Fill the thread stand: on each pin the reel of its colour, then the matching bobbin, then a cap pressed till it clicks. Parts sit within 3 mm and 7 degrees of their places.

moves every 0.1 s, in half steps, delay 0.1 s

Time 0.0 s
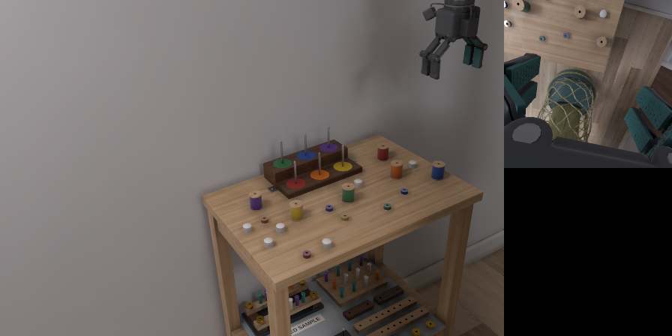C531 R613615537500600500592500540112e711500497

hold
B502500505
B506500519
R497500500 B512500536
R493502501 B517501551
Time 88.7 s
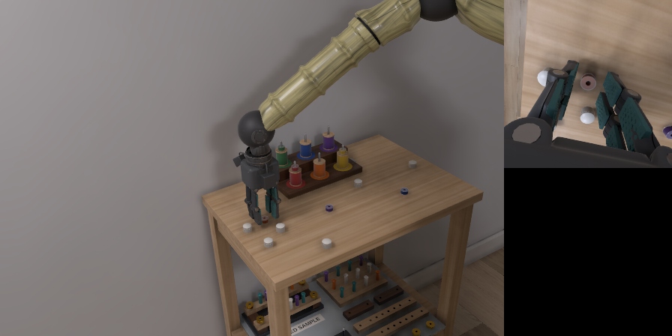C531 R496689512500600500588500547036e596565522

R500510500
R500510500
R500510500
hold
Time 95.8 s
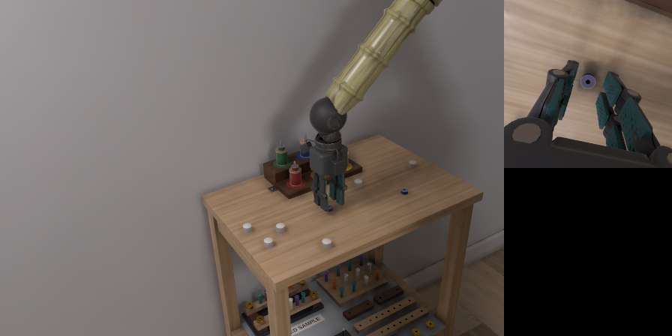C531 R538688520500600500588500547036e620544535

R500508500
R501510499
R501510499
R500510500
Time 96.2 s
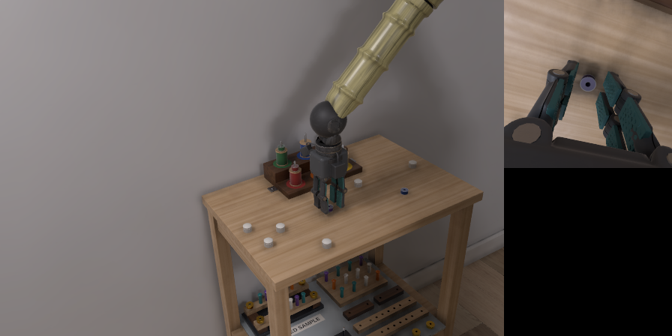C531 R538691520500600500588500547036e619545534

R500510500
hold
hold
R499500499500500500477
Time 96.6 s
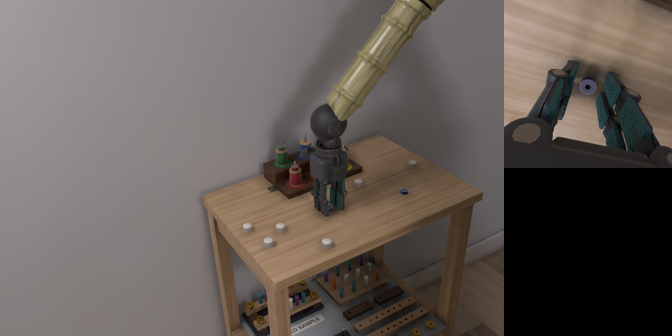C531 R538692520500600500588500547036e618546534

hold
R500500500
hold
R500498500500500500493
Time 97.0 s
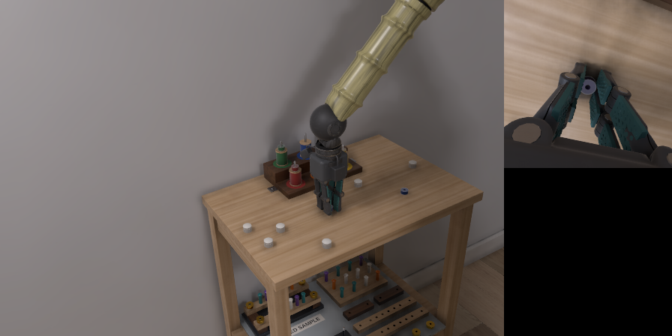C531 R538692520500600500588500547018e618546534

hold
R500500500
hold
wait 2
R500486500e508494503
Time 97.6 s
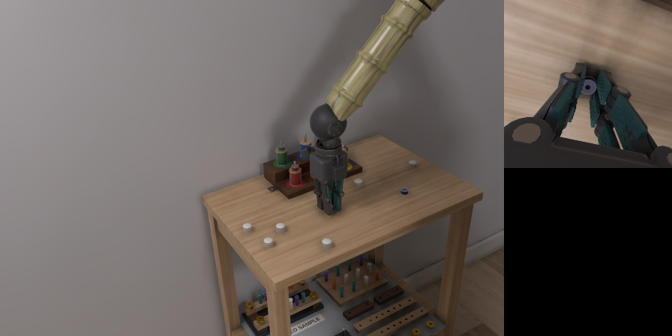C531 R538692520500600500588500547017e618546534

R501470504e518486504
R503448523e535478513
R506432545e549474521
R507430566500500500500e557478531
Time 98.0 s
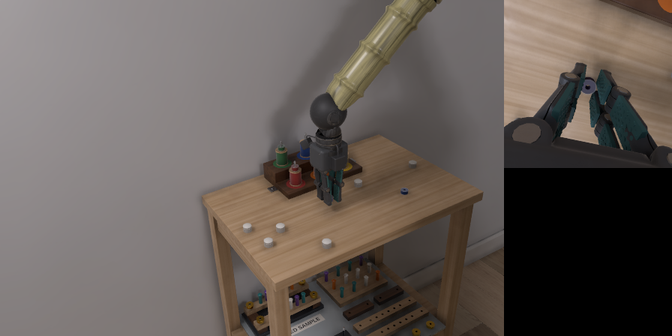C531 R539684524500600500588500547017e622543535

R511440579e557488534
R511448588e554494534
R511452591e549500533
R511456593e547502533
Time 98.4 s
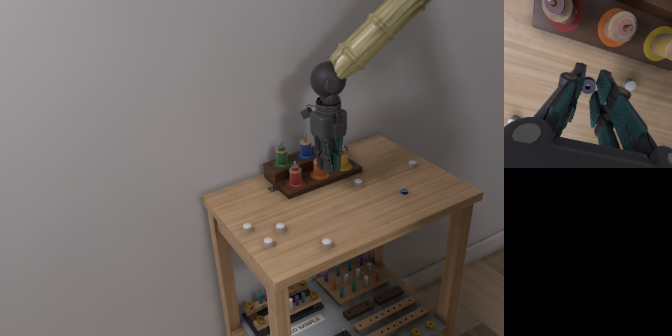C531 R541671541500600500588500547017e635540543

R511460593e541506530
R511460593e538508527
R511460593e535508524
R513464595e530512524
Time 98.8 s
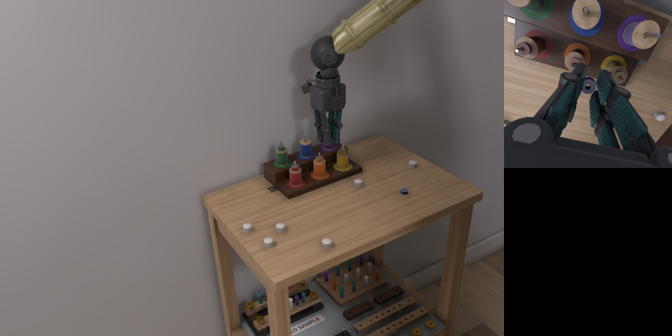C531 R544661564500600500588500547017e646542551

R511470593e525514523
R508486576e517518520
R507502555
R503514528
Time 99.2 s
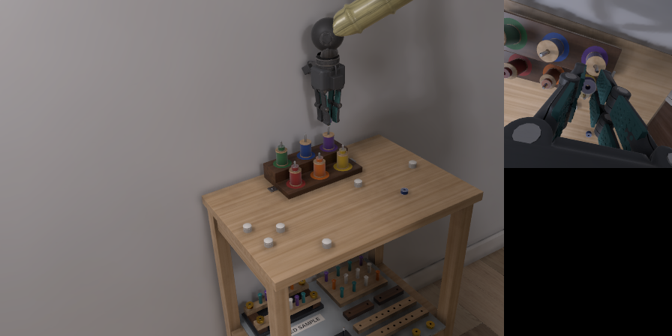C531 R546657581500600499588500547017e650546556

R500514508
R500510500
hold
hold
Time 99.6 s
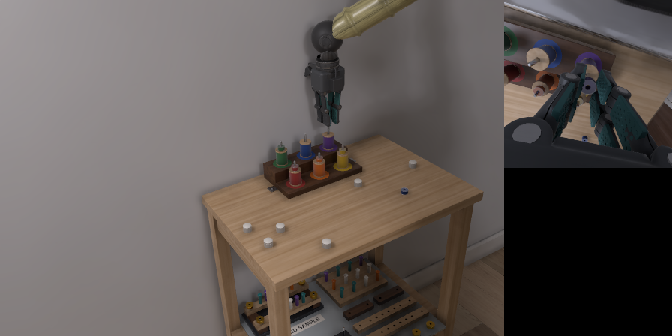C531 R546660582500600500588500547017e649547556

hold
R499502499
R501504499
R501510499
R500514500
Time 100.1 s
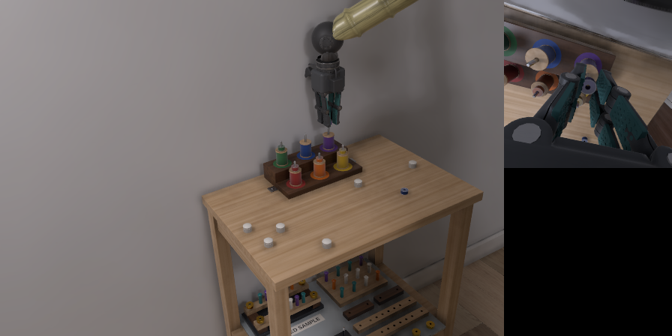C531 R546660582500600500588500547017e649547556

R499520499
R499522499
R501524499
R500524500
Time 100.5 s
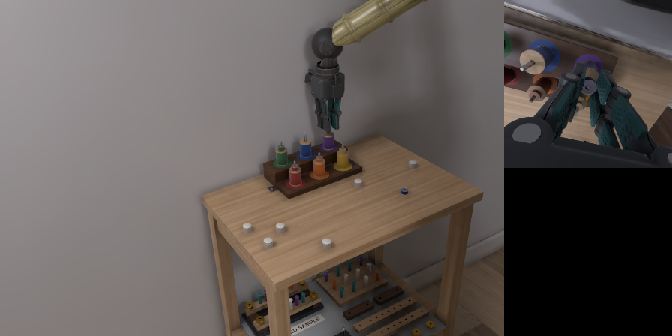C531 R546665582500600500588500547017e648549556

R500518500
R500510500e501508504
Re504506504
hold
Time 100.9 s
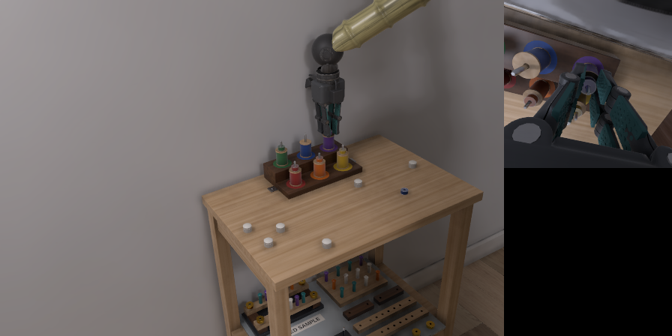C531 R546668582500600500588500547017e647551557

hold
R499500499
hold
hold
R500500500500500500519
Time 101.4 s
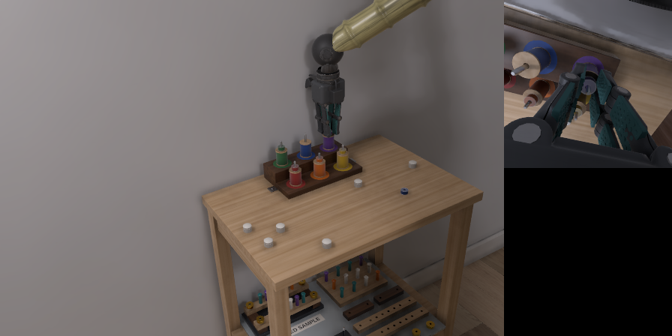C531 R546668582500600500588500547017e647551557

hold
hold
hold
hold
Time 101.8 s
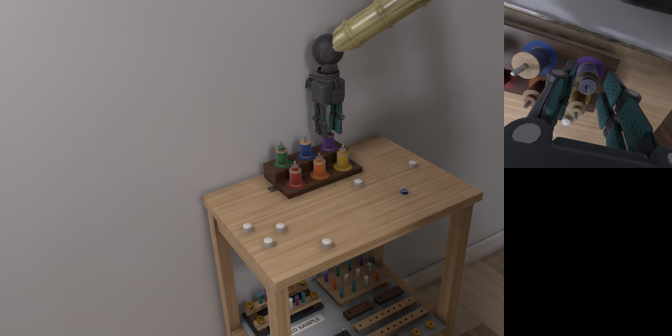C531 R546668582500600500588500547036e647551557

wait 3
R501484499
R503466497
R510446487
R521438473e534456489
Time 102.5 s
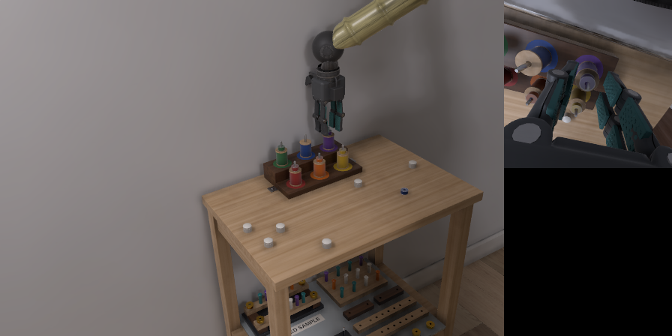C531 R546665582500600500588500547036e648549557

R541458453e545452489
R559488435e548454489
R566518425e544462490
R569534422e535468490
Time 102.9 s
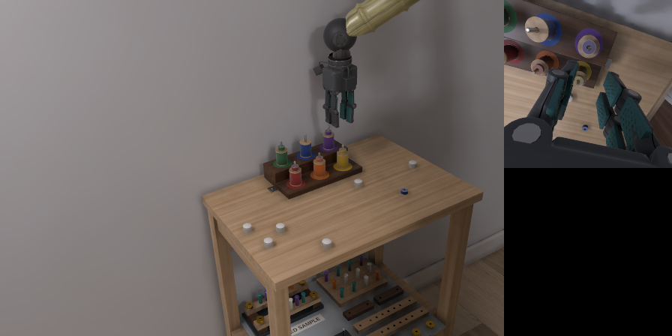C531 R555657573500600500588500547036e657539554

R569546422e527474490
R568548424e520478489
R568550426e513478487
R566550425e503480486
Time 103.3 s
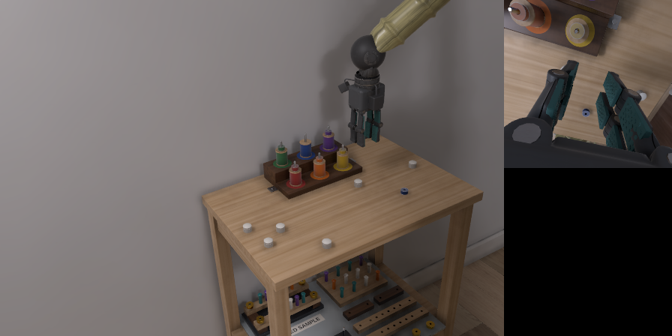C531 R571667554500600500588500547036e664531551

R566552425e494482483
R564556428e484484482
R555556439e472490483
R542554452e466498486
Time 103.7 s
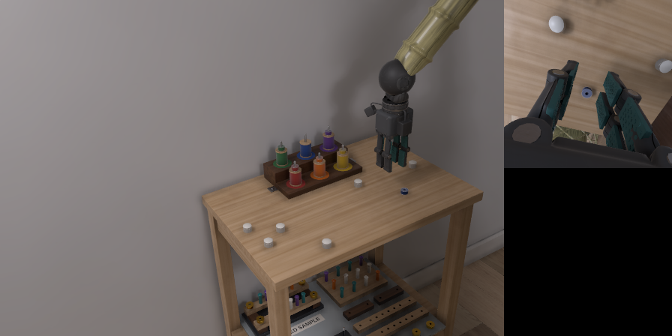C531 R584677540500600500588500547036e662528548

R525542472e470506493
R508526489e479508499
R501512499e490506501
Re499504501
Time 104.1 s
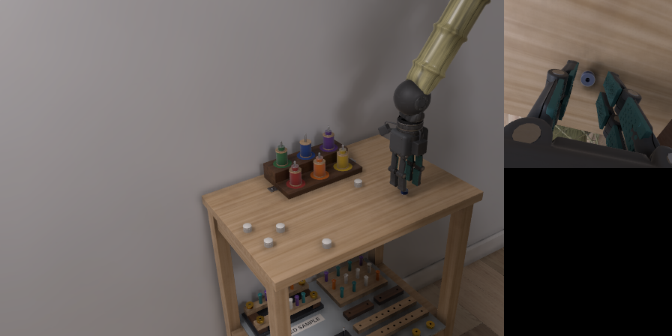C531 R590686534500600500588500547036e655528545

hold
hold
hold
R500504500
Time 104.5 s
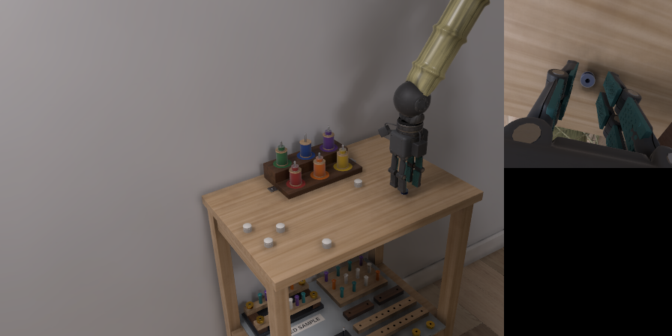C531 R590687534500600500588500547036e655529545

R501510499
R500512497
R499510499
R500510500
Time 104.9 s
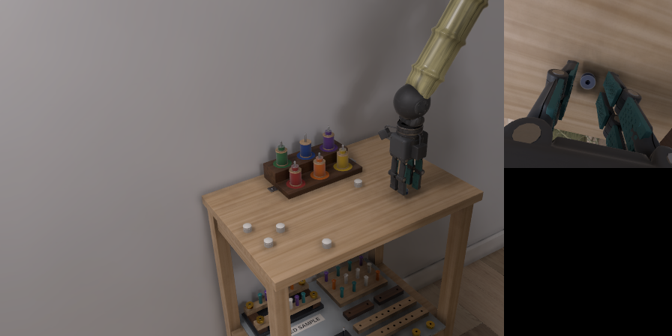C531 R590689533500600500588500547036e654530545

R500510500
R500510500
R500510500
hold
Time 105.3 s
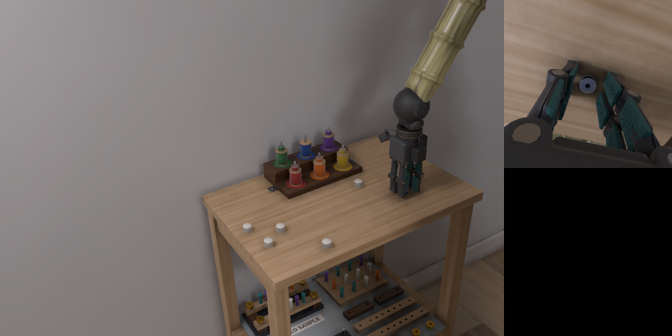C531 R590691534500600500588500547036e652531545

hold
R499500499500500500476
hold
R500500500
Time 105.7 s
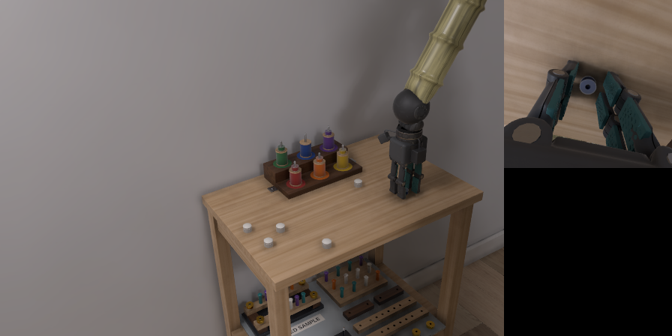C531 R590692534500600500588500547030e651531545

hold
hold
hold
R496484501500500500493e514496503
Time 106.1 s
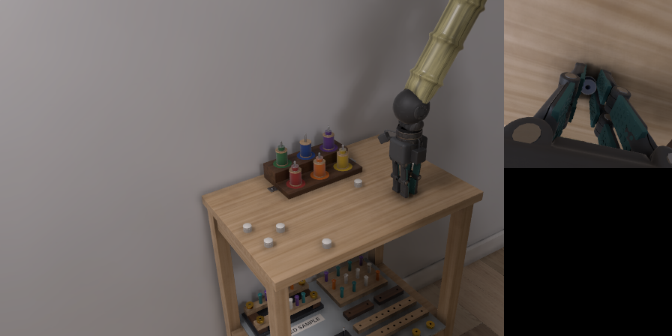C531 R590692534500600500588500547017e651531545

R489468506500500500504e527492507
R465452521e531496511
R441444537e527504516
R422444549e516514518
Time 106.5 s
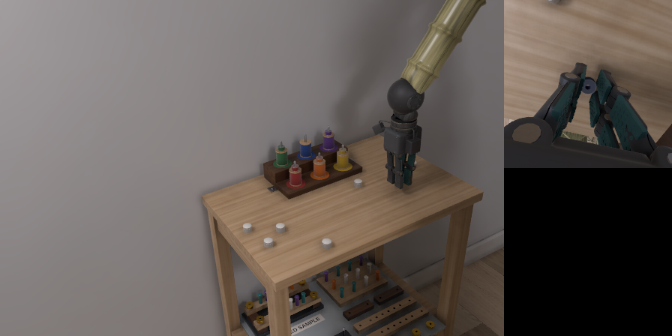C531 R585684537500600500588500547017e655530546

R417448552e501518516
R415452554e490520513
R414454555e480522508
R412454554e475522506
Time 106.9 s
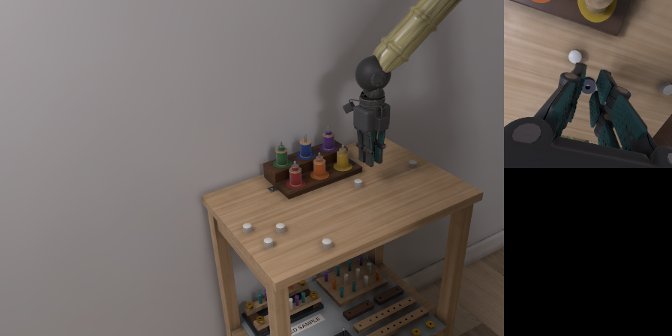C531 R567673548501600499588500547017e656534550

R412456554e470524504
R414456555e465524501
R414456555e458528500
R411460555e453532499
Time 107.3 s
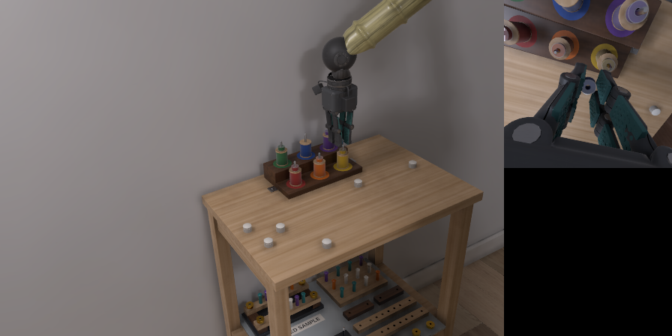C531 R548663560501600499588500547017e650540551

R414466555e448536496
R425480547e451536496
R442496538e458534497
R466510520
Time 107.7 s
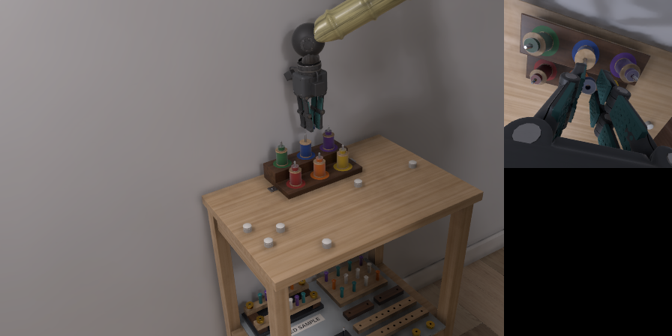C531 R530657572501600499588500547017e637549551

R489518506
R500514500
hold
hold
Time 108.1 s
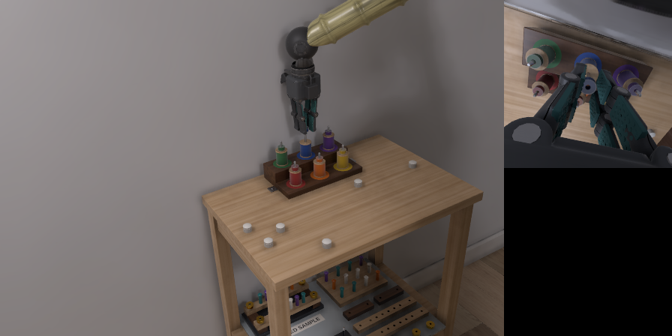C531 R528660573500600500588500547017e635551551

hold
R499502499
R499506499
R499510499
R500514500
R500518500
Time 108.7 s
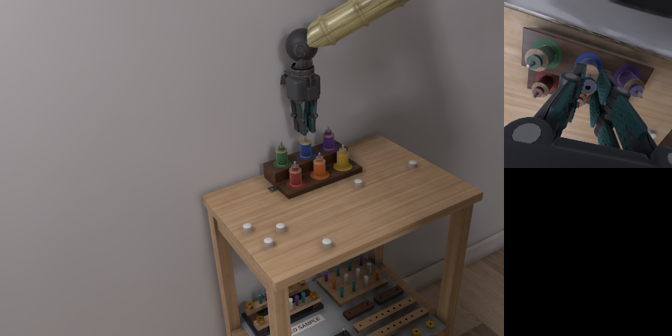C531 R528661573500600500588500547017e634552551

R501520499
R500526500
R500526500
R500518500
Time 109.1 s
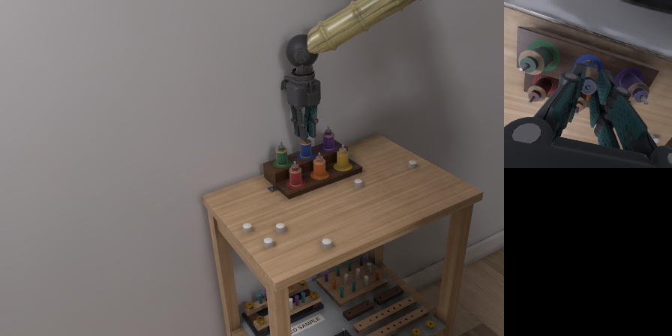C531 R528666573500600500588500547017e633554551

R500510500
hold
hold
R500500500500500500519
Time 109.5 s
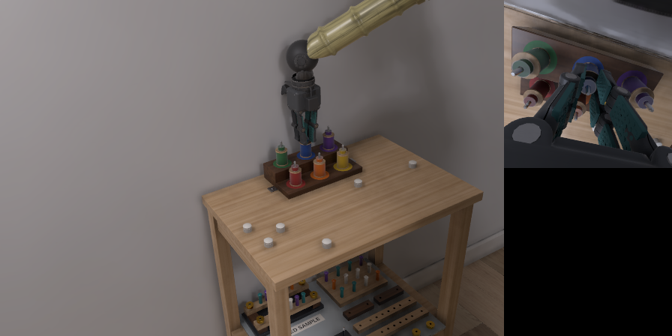C531 R528668573500600500588500547017e632555551

hold
hold
hold
hold
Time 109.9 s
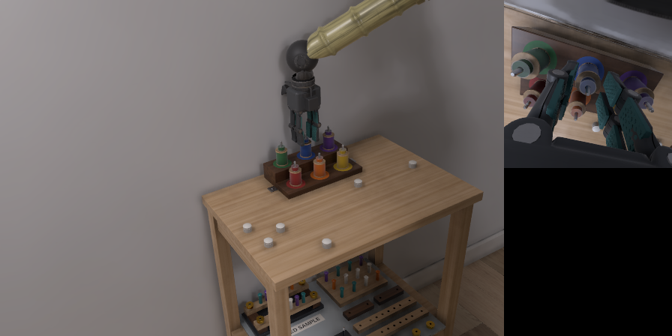C531 R528668573500600500588500547036e632555551

hold
R499482499e507496501
R499464496e510486499
R492444486e506474489
R482436467e497468480
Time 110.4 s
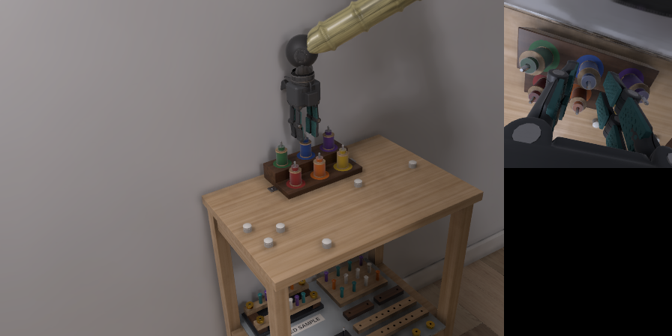C531 R528663573500600500588500547036e634554551

R463454441e479474470
R449482421e459486462
R443512409e446502460
R442528408e441510460
